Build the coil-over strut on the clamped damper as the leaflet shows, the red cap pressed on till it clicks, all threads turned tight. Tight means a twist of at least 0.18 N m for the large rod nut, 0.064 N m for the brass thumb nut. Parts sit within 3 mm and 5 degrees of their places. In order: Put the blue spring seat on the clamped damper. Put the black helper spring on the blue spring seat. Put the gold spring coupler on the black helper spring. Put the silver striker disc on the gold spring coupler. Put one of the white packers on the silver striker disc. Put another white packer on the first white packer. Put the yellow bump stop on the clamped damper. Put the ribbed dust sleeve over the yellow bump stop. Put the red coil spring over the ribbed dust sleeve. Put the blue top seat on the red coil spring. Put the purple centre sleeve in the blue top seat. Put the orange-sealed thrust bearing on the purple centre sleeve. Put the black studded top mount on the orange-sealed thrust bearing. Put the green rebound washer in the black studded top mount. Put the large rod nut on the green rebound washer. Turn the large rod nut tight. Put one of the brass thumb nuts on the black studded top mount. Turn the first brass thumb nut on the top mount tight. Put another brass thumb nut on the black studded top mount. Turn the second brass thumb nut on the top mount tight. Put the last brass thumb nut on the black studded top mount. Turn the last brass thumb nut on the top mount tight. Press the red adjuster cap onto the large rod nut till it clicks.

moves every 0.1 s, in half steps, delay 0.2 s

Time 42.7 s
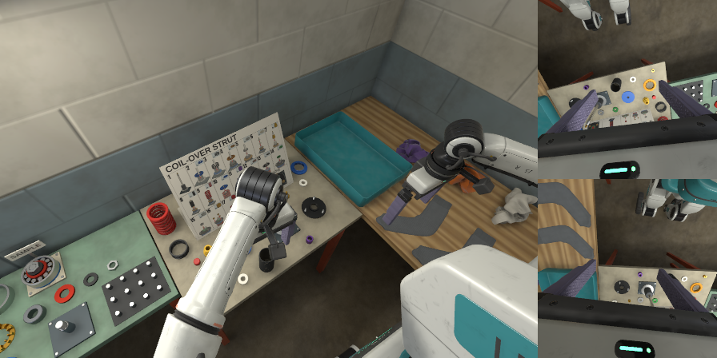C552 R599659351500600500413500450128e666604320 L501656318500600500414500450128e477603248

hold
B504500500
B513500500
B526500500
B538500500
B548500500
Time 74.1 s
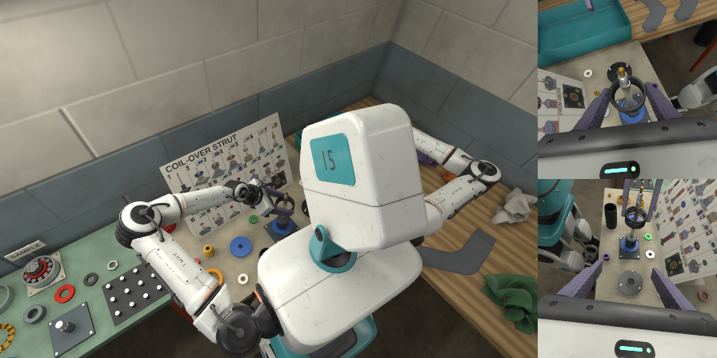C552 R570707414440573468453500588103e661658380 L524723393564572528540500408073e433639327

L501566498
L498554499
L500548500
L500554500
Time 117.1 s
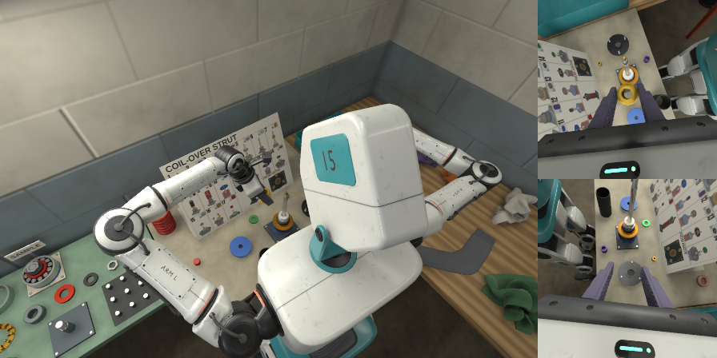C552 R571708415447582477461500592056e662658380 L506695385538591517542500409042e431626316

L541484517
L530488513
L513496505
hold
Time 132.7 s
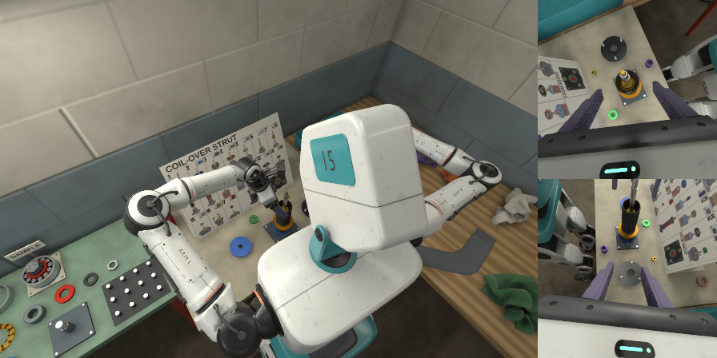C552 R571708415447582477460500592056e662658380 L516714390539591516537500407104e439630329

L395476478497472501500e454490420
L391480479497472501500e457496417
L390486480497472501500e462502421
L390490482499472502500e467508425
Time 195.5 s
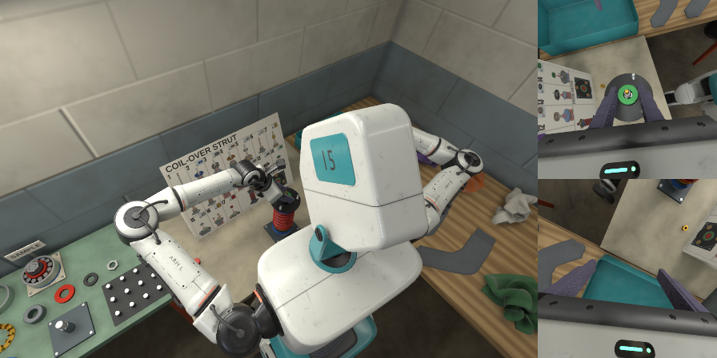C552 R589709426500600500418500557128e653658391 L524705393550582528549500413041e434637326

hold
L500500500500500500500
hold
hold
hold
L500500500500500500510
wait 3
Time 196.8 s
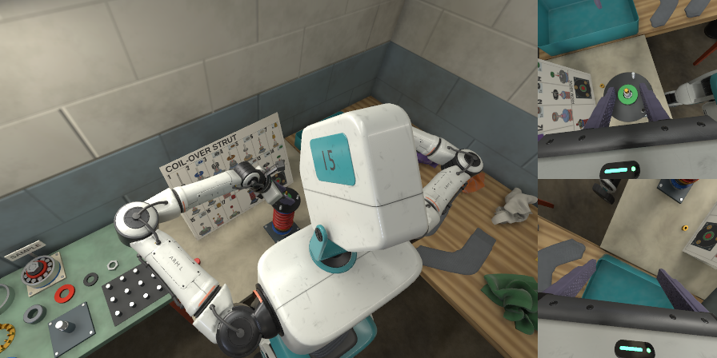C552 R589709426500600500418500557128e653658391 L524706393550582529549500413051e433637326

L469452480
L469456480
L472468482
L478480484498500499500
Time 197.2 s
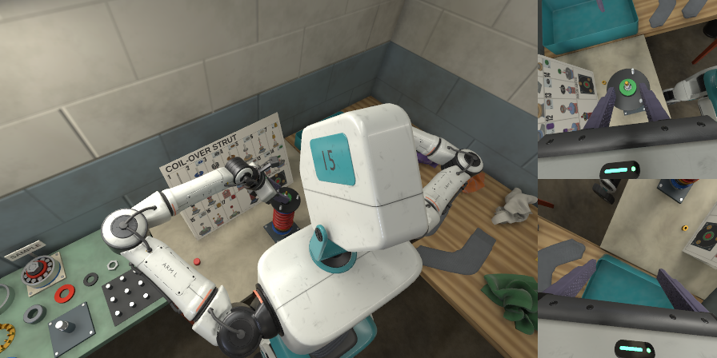C552 R589709426500600500418500557128e653658391 L518697390550582529549501413051e429635320

L478492479
L466502465
L452512449
L442526435e463520419
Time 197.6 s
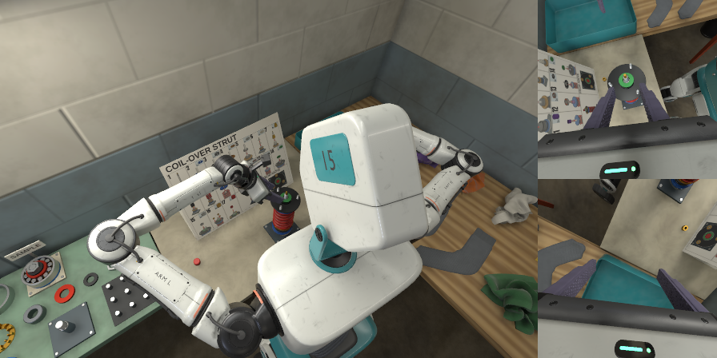C552 R589709426500600500418500557128e653658391 L512693385550582528549500413051e426635313

L438536429
L439540427
L441542426
L441540426
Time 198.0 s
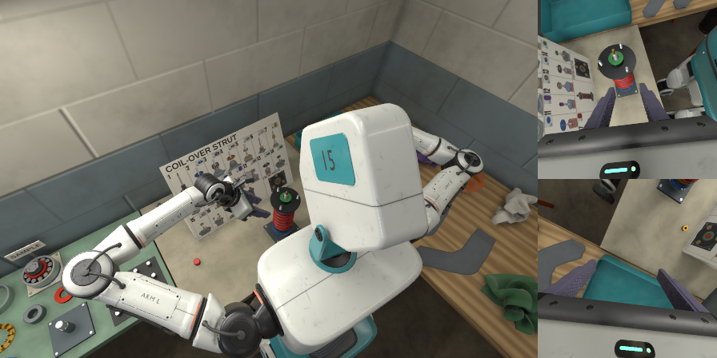C552 R589709426500600500418500557128e653658391 L501697372550582529549500413051e418640296

L448534437
L462526453
L476516471
L489508488
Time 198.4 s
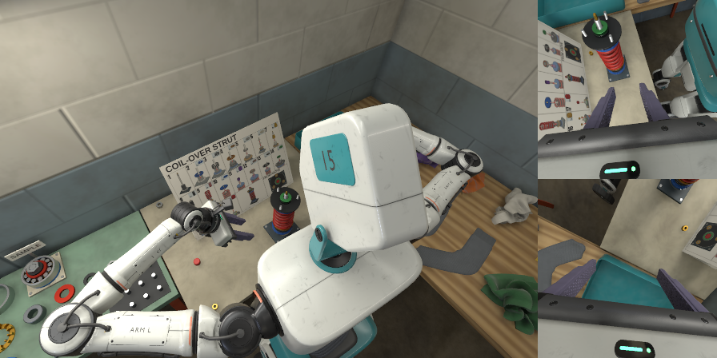C552 R589709426500600500418500557128e653658391 L488706357550582529549500413051e414650274

hold
hold
hold
B501500497
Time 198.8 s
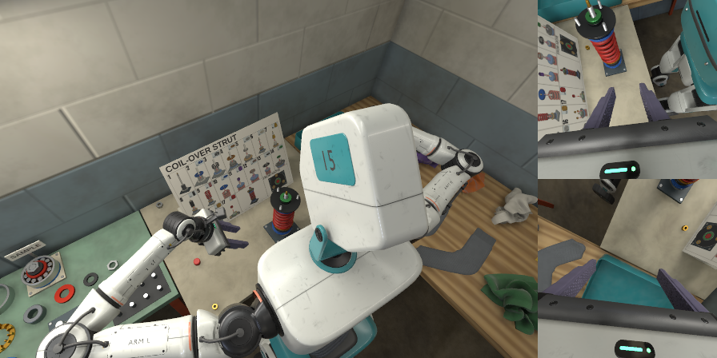C552 R589709426500600500418500557128e653658391 L485708353550582528549500413051e414652269

B506500486
B511500472
R501502503 B514500466
L501500502 B511500474
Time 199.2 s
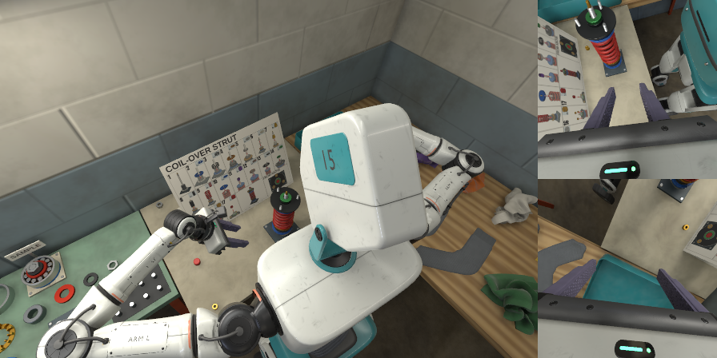C552 R590709426500600500419500559128e654658390 L485708355550582527548500412051e413652272

hold
R499498498
hold
hold
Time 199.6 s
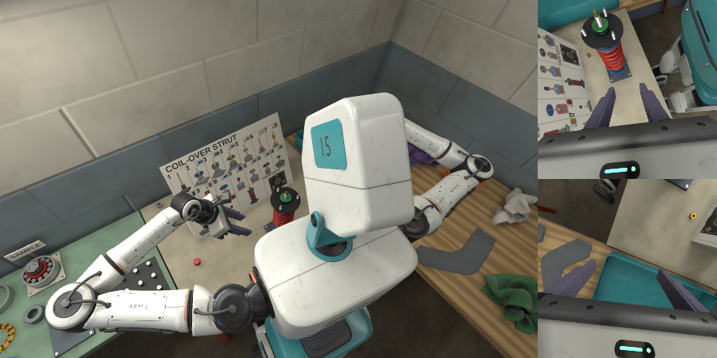C552 R598710427500600500424500564128e659658386 L488708364552582523541500409051e409652286

hold
hold
hold
L477506502499496504483
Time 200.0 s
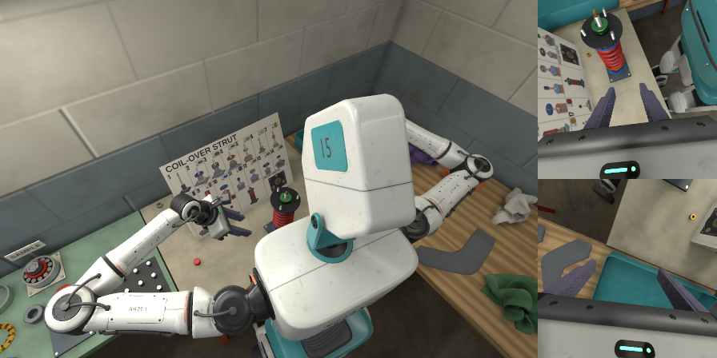C552 R597709427500600500423500564128e659658386 L488708363552582524541500409051e410652285

L450514508496490507500
L420524513493484511500
L399530515493480513500
L391530515493480513500
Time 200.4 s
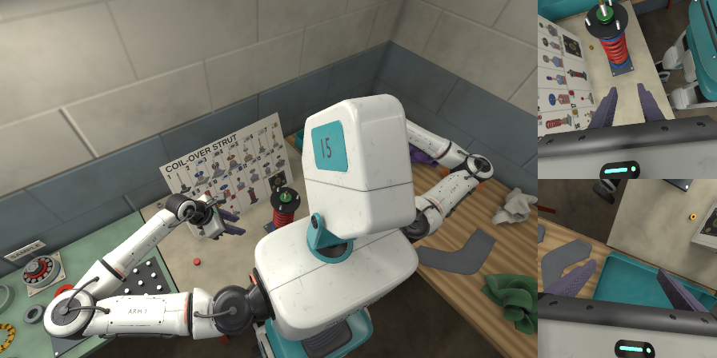C552 R597709427500600500423500564128e659658386 L480710364548584525546500411034e410652284

L388530517493480513500
L388530517493478511500
L390530517496476507500
L391530522499476506500
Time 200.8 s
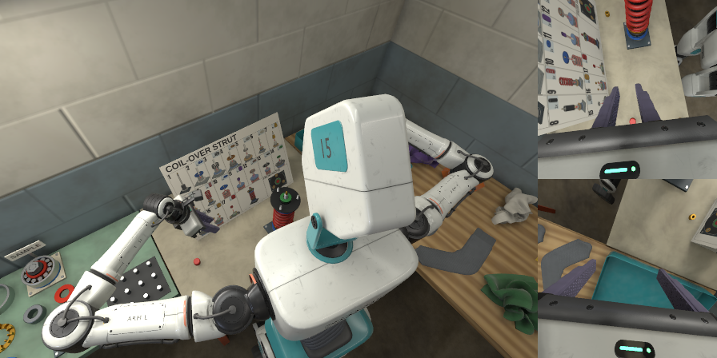C552 R597709427500600500423500564128e659658386 L456717368537589526559499419034e410655279

L393532524500476502500e501500496
L396532527502474499500
L397532531505474497500
L400536536507472496500
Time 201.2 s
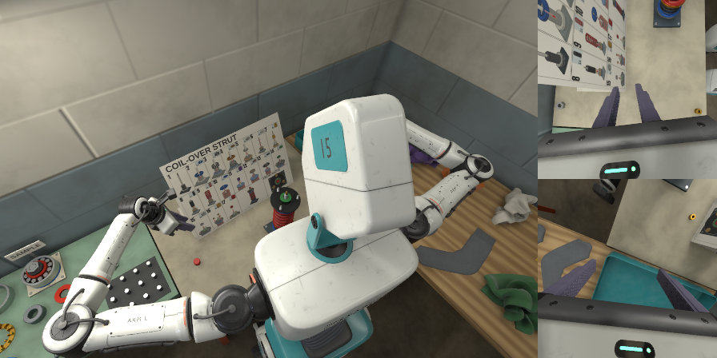C552 R597709427500600500423500564128e659658386 L433723372530590531573499431034e410656277

L407538542512472493500
L426532539514476493500
L446526532511482497500
L465518524509486498500
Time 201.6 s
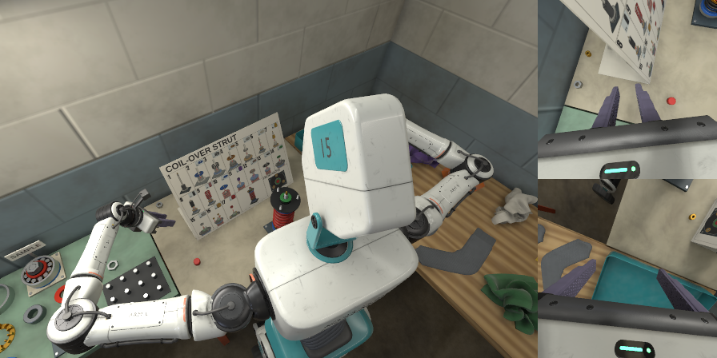C552 R597709427500600500423500564128e659658386 L412731380527586542585499447034e410658279

L474516520509488498500
L465524532512484495500
L450538551517476492500
L440550565522470493500
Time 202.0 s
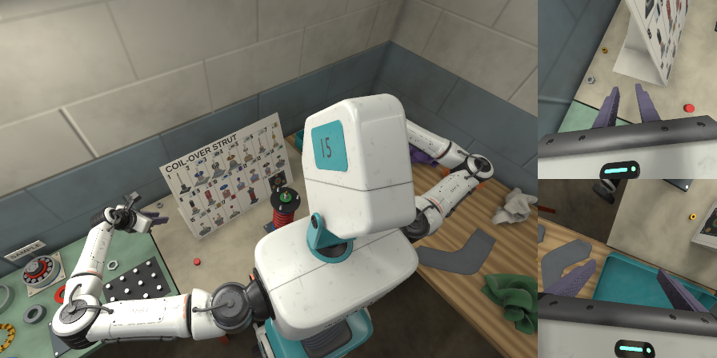C552 R597709427500600500423500564128e659658386 L404736386525582551590500457034e409660282

L438558573524466494500
L443560576524466496500e507546553
L450560574523468498500e511554554
L462548558519474499500
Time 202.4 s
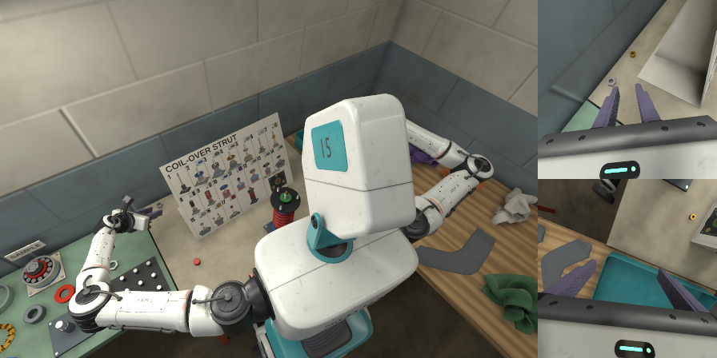C552 R597709427500600500423500564128e659658386 L391747400516572568598499478034e409668290

L476534539513482499500
L488514522
L498506508502496500500
hold
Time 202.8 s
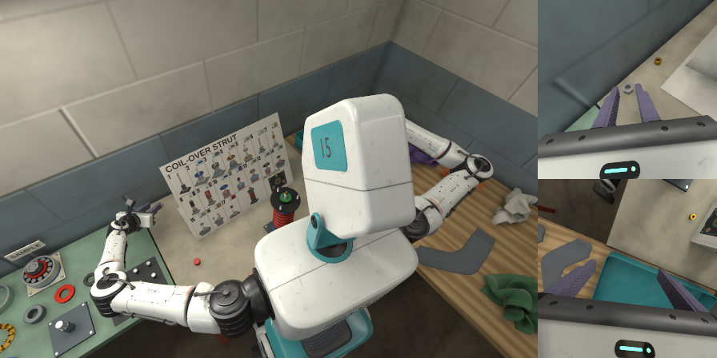C552 R597709427500600500423500564128e659658386 L384756411505563577600499494034e412678300

L500500498
hold
hold
L503510513
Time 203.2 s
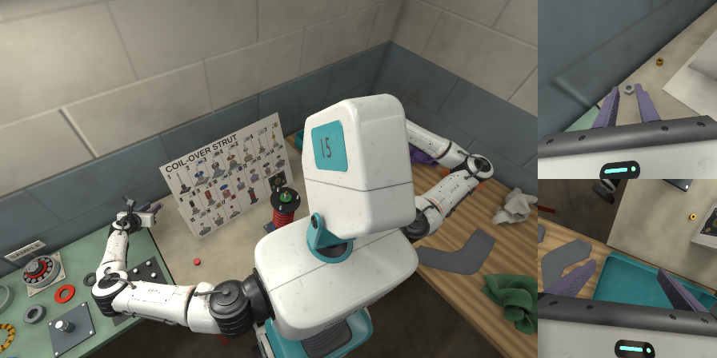C552 R597709427500600500423500564128e659658386 L384756412504563578600500495034e412679301

L505520528
L505530536
L503532536500500502500
L503530521
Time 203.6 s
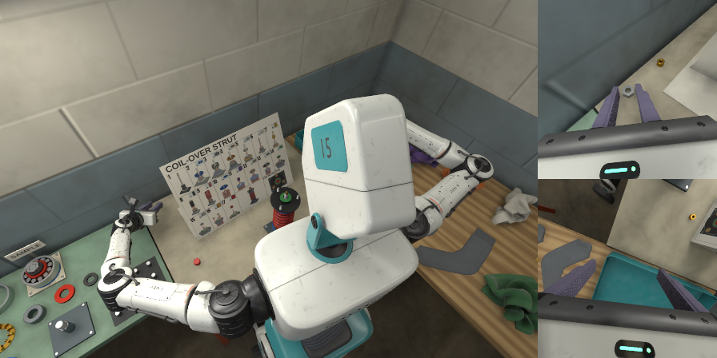C552 R597709427500600500423500564128e659658386 L384759416504563578600500495034e414681304

L502524509
L500514502
hold
L500500500
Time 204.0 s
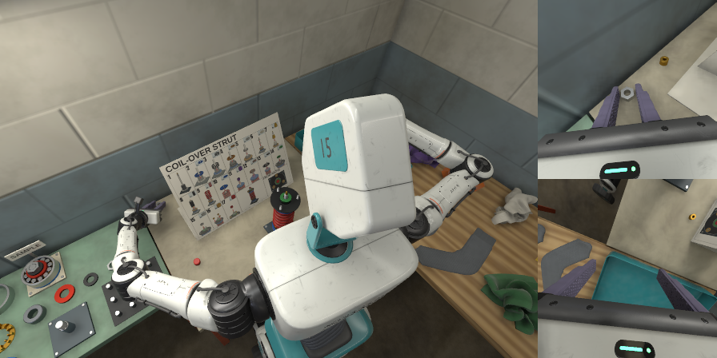C552 R597709427500600500423500564128e659658386 L385765420504563578600500495034e417687311

hold
L498500500500500500480
hold
hold
hold
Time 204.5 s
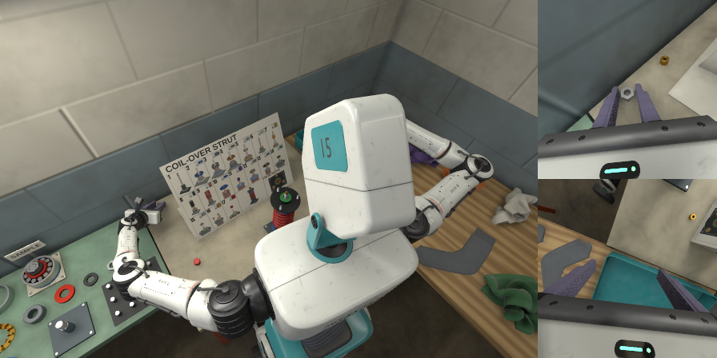C552 R597709427500600500423500564128e659658386 L385765420504563578600500495034e417687312

L502498500
L503482497500502500500
L504460491500504500500
L513436474500514500500
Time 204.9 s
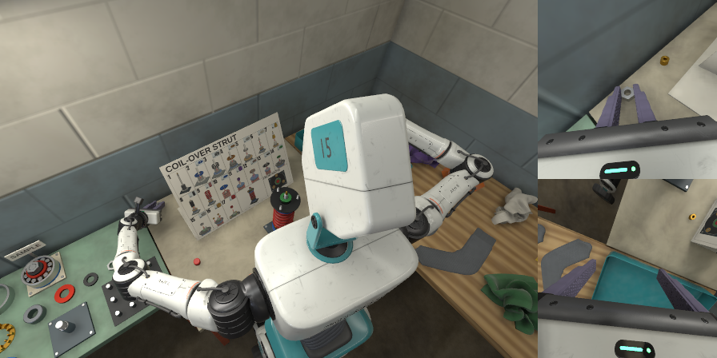C552 R597709427500600500423500564128e659658386 L385765420504563578600500495025e417687312

L525420459500524500500
L533412444500530498500
L539414438500536498500
L540416434500540500500
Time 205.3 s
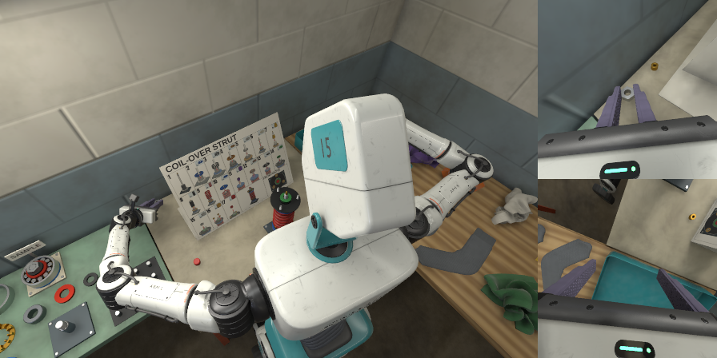C552 R597709427500600500423500564128e659658386 L387753415511563577599501485025e413678303

L544418433500542500500
L551420430500542498500
L555426431500542498500
L552442443499536498500
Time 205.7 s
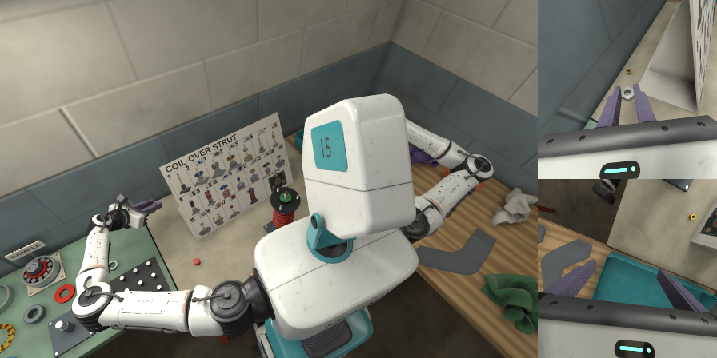C552 R597709427500600500423500564128e659658386 L396734401531563571591501459025e410669290

L543456460499528498500
L532472473500520500500e498486493
L528480480500516500500
L539474477500518500500
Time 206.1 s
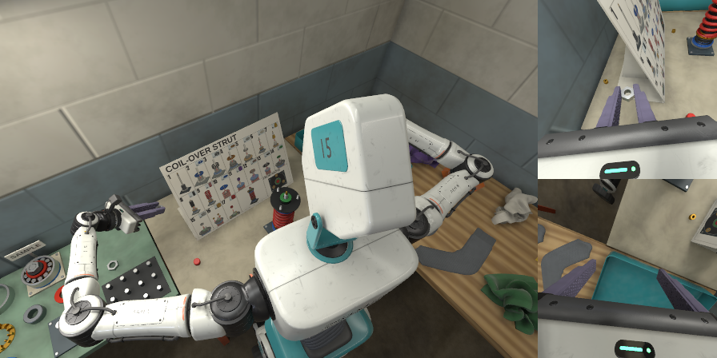C552 R597709427500600500423500564128e659658386 L407722388549563560578500437025e410665283

L559464470500524500500
L580460469500528498500
L596460471500528498500
L604462479500526500500
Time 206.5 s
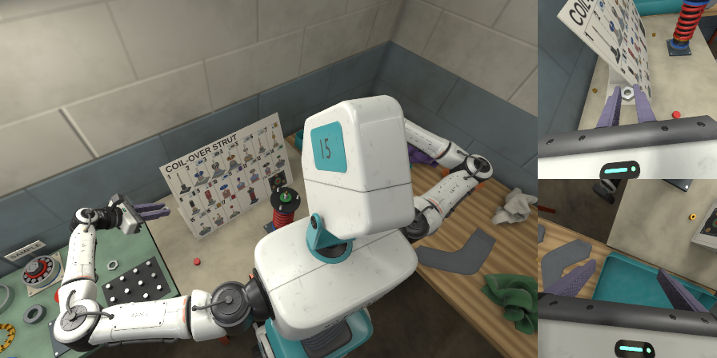C552 R597709427500600500423500564128e658658386 L416716383557563553568500427025e410663280

L605466486500522500500
L607468494500518498500
L607470501500516498500
L606472505500514498500e495490519
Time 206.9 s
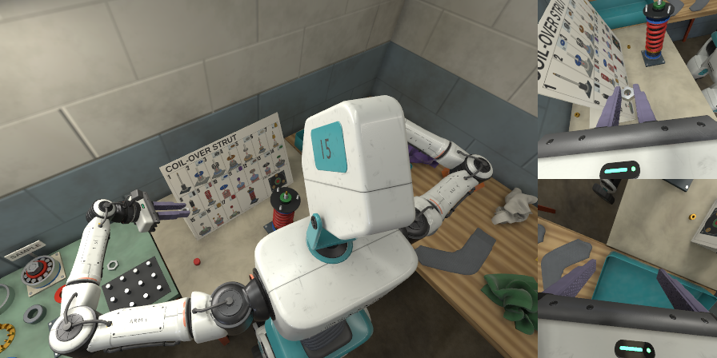C552 R597709427500600500423500564128e658658386 L438708378565563541553501415025e410662277

L606474506500512498500e499490527
L607476511500510500500e498490532
L606476515500508500500e497490543
L605474517500506498500
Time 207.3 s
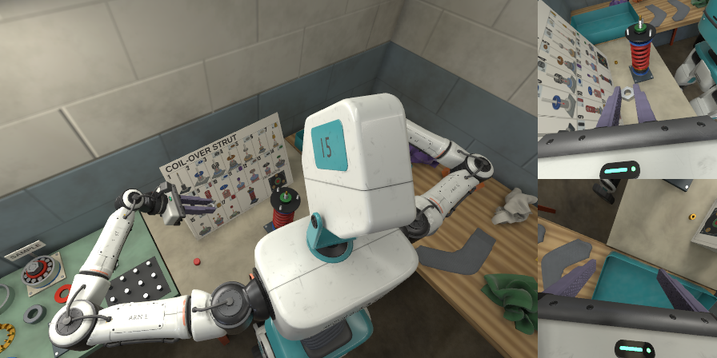C552 R597709427500600500423500564128e659657386 L461701379570563534544500410025e410660281

L605476517500504498500
L605476519500504498500
L602478520500504500500
L602478522500504500500e512474575
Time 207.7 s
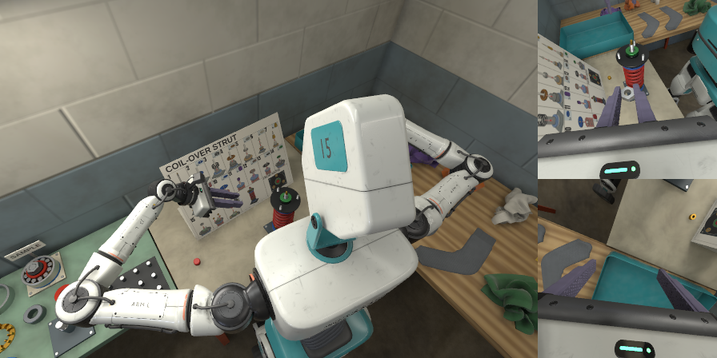C552 R597709427500600500423500564128e659658386 L485696382571563531539500408025e409658292

L596478520e518470575
L574482517e518474558
L549490510
L523494506
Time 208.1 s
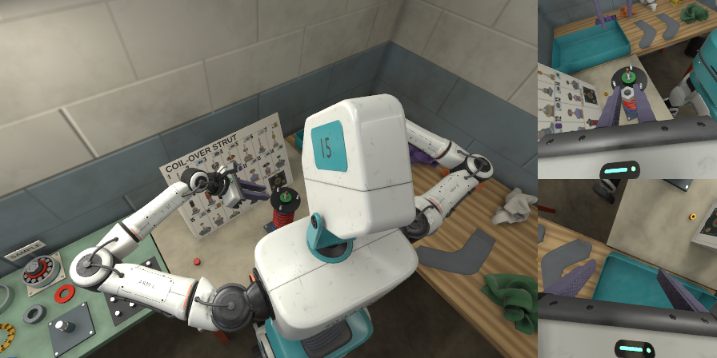C552 R597709427500600500423500564128e659658386 L507692387572563528537500407025e412652308

hold
hold
hold
L515500506500502500500
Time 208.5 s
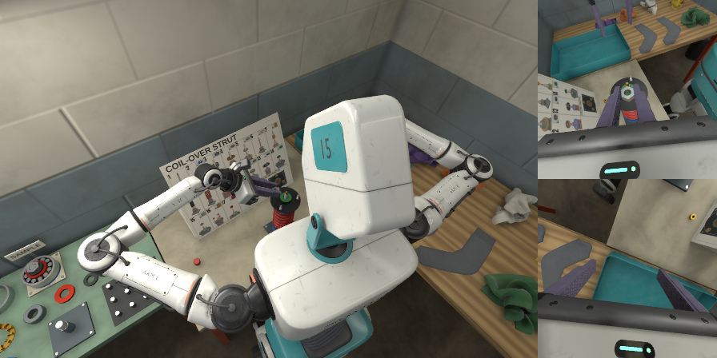C552 R597709427500600500423500564128e659658386 L514690388572563529537500407025e414650314

L532502512
L543504517
L543504519
L530514512
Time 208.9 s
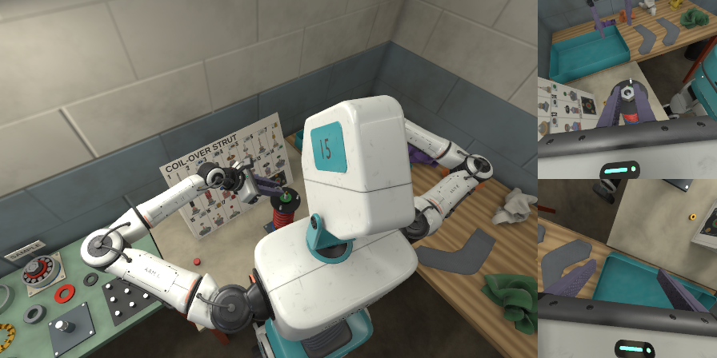C552 R597709427500600500423500564128e659658386 L517690390572563528536500407025e415649317

L513522505
L504526501
L500528500
L500528500
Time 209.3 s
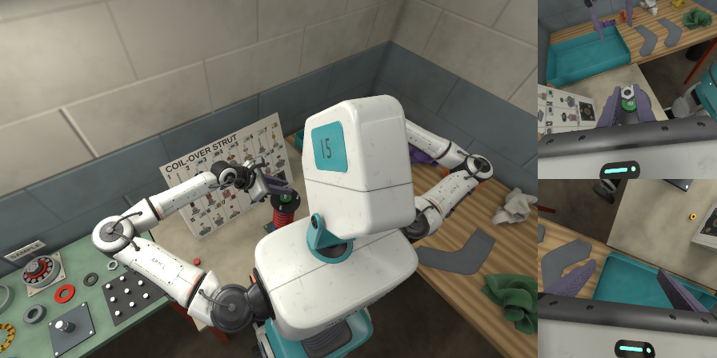C552 R597709427500600500423500564128e659658386 L523693392572563528536500407025e418649324

L500526500
L500526498
L500522500
L498512500
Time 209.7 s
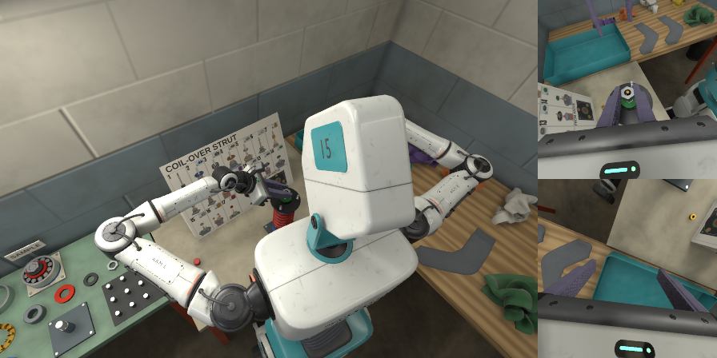C552 R597709427500600500423500564128e659658386 L524699393572563528536500407025e418652324

hold
L498500500
hold
L498500500500500500512
